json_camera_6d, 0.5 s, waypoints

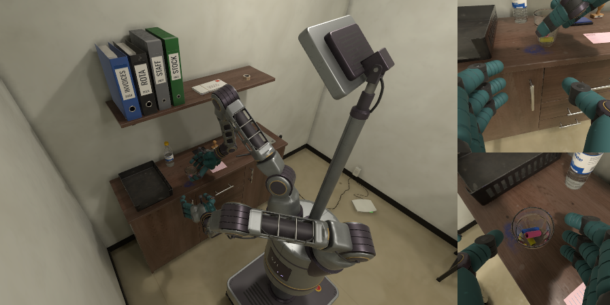R -241 130 1667, -73 51 46, 4 -64 77, 119, tips 0 -77 232, 37 71 235, 0 71 234, -37 71 235. L -220 310 1552, -41 -28 87, 91 -25 34, 114, tips 0 72 232, 37 -70 235, 0 -70 235, -37 -69 235. Camera 1263, 2 -76 -65
{"right": {"position": [-0.241, 0.130, 1.667], "rotation": [-0.686, -0.579, -0.441, 0.045, -0.638, 0.769], "gripper": 0.119, "thumb": [0.000, -0.077, 0.232], "index": [0.037, 0.071, 0.235], "middle": [0.000, 0.071, 0.234], "ring": [-0.037, 0.071, 0.235]}, "left": {"position": [-0.220, 0.310, 1.552], "rotation": [-0.121, -0.929, -0.351, 0.906, -0.248, 0.343], "gripper": 0.114, "thumb": [0.000, 0.072, 0.232], "index": [0.037, -0.070, 0.235], "middle": [0.000, -0.070, 0.235], "ring": [-0.037, -0.069, 0.235]}}

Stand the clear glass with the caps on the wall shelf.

{"right": {"position": [-0.265, 0.147, 1.682], "rotation": [-0.684, -0.580, -0.442, 0.047, -0.641, 0.766], "gripper": 0.112, "thumb": [0.000, -0.073, 0.232], "index": [0.037, 0.069, 0.235], "middle": [0.000, 0.068, 0.235], "ring": [-0.037, 0.068, 0.235]}, "left": {"position": [-0.220, 0.310, 1.552], "rotation": [-0.121, -0.928, -0.352, 0.906, -0.248, 0.342], "gripper": 0.115, "thumb": [0.000, 0.072, 0.232], "index": [0.037, -0.070, 0.235], "middle": [0.000, -0.071, 0.234], "ring": [-0.037, -0.070, 0.235]}}
